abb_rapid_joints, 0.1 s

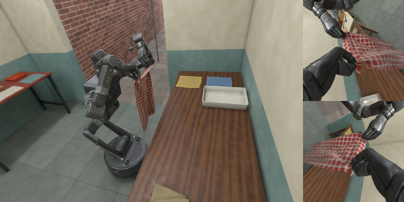R joints 116 42 -52 100 108 -91 -28, 409 -124 473, 50 0 -87, 0 100 -1, 0, tips 11 50 120, 20 56 125, 3 58 126, -13 49 122, -28 51 110. L joints 107 31 -38 101 98 -101 -23, 409 103 473, 50 1 -87, -1 100 0, 0, tips 15 -47 121, 21 -60 126, 5 -59 126, -13 -53 122, -28 -55 110. Torso joints 250. Base. Camera 891 -1000 986, -34 74 -58, 94 32 -13
T_ROB_R: MoveAbsJ [115.7,41.6,-52.3,100.2,108.5,-90.7,-28.4], vmax, fine, tool0;
T_ROB_R: g_MoveTo 0.0;
T_ROB_R: Set_thumb [11.4,50.2,119.6];
T_ROB_R: Set_index [20.1,55.5,125.5];
T_ROB_R: Set_middle [2.9,57.5,126.4];
T_ROB_R: Set_ring [-12.8,49.2,122.1];
T_ROB_R: Set_little [-27.6,50.8,109.6];
T_ROB_L: MoveAbsJ [107.0,31.4,-38.0,100.7,97.9,-100.8,-22.6], vmax, fine, tool0;
T_ROB_L: g_MoveTo 0.0;
T_ROB_L: Set_thumb [15.0,-47.1,120.6];
T_ROB_L: Set_index [21.4,-59.6,125.6];
T_ROB_L: Set_middle [4.8,-58.8,125.7];
T_ROB_L: Set_ring [-13.0,-52.7,121.7];
T_ROB_L: Set_little [-28.0,-54.6,109.6];
Set_torso [250.0];
Set_base [0.0,0.0,0.0];

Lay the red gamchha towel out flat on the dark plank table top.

T_ROB_R: MoveAbsJ [115.6,41.6,-52.3,100.2,108.4,-90.7,-28.5], vmax, fine, tool0;
T_ROB_R: Set_thumb [18.7,70.8,107.5];
T_ROB_R: Set_index [19.9,36.6,117.1];
T_ROB_R: Set_middle [5.0,45.6,120.7];
T_ROB_R: Set_ring [-12.8,49.0,122.0];
T_ROB_R: Set_little [-27.6,50.7,109.6];
T_ROB_L: MoveAbsJ [107.0,31.5,-38.0,100.6,97.8,-100.8,-22.7], vmax, fine, tool0;
T_ROB_L: Set_thumb [18.8,-69.2,108.0];
T_ROB_L: Set_index [19.4,-40.2,117.2];
T_ROB_L: Set_middle [4.9,-47.5,120.5];
T_ROB_L: Set_ring [-13.0,-52.5,121.7];
T_ROB_L: Set_little [-27.9,-55.4,109.6];
Set_base [0.1,0.2,0.0];
